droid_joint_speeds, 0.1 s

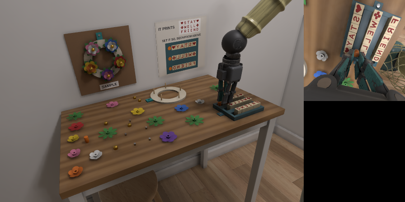R joints 144 34 21 127 -65 -41 -25, 587 -229 843, 3 4 -100, -99 16 -2, 14. Torso joints 529. Base. Camera 123 391 1235, 77 -44 -46, -53 -84 -9

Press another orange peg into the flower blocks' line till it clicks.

[0.01, 0.00, 0.00, 0.01, 0.00, 0.00, 0.01, 1.00, 0.000, 0.000, 0.000, 0.00]
